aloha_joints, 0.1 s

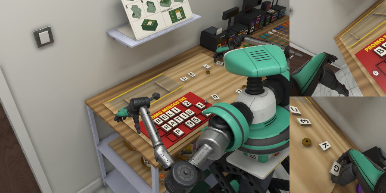R joints 110 77 -100 82 101 -50 -15, 594 -458 864, 1 1 -100, 96 28 1, 27, tips 15 17 124, 15 74 125, 6 44 74, -10 40 66, -21 39 60. L joints 104 108 -70 126 90 -71 20, 419 414 981, -1 0 -100, -100 0 1, 96, tips 15 12 123, 21 -106 124, 4 -106 125, -13 -107 122, -28 -104 102. Torso joints 163. Base. Camera -390 949 1898, 62 -48 -62, -64 -77 -5
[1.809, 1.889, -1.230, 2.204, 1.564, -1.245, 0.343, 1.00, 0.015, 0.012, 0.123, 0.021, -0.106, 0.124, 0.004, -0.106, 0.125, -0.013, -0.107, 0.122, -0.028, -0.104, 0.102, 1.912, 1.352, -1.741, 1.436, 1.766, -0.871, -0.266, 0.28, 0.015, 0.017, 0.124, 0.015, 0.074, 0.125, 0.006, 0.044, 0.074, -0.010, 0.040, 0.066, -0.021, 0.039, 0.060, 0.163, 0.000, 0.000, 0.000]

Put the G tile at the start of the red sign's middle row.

[1.809, 1.889, -1.230, 2.204, 1.565, -1.245, 0.343, 1.00, 0.015, 0.012, 0.123, 0.021, -0.106, 0.124, 0.004, -0.106, 0.125, -0.013, -0.107, 0.122, -0.028, -0.104, 0.102, 1.921, 1.356, -1.733, 1.443, 1.761, -0.885, -0.259, 0.11, 0.015, 0.028, 0.123, 0.016, 0.064, 0.124, 0.006, 0.044, 0.072, -0.010, 0.040, 0.064, -0.021, 0.039, 0.057, 0.163, 0.000, 0.000, 0.000]
